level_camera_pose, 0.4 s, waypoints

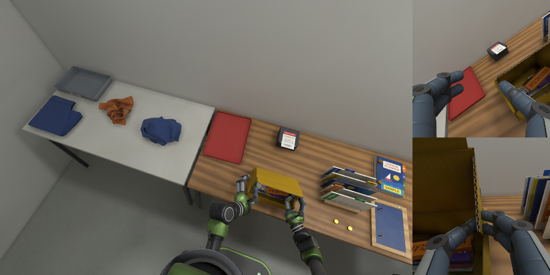R 455 1119 273, 29 9 95, 96 -3 -29, 0, tips 0 -8 144, 12 6 145, -12 6 146. L 193 943 286, 45 34 83, 61 56 -56, 54, tips 0 36 146, 12 -35 147, -12 -35 147. Base. Camera 1228, -1 87 49, 100 1 0
R614780318529509595596497471000t500500500i500500500m500500500 L548736322545534583561556444054t500500500i500500500m500500500 B500500500

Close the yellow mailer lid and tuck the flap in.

Rt500515492i500483491m500493497 L559719333540550577526574438054i500499500
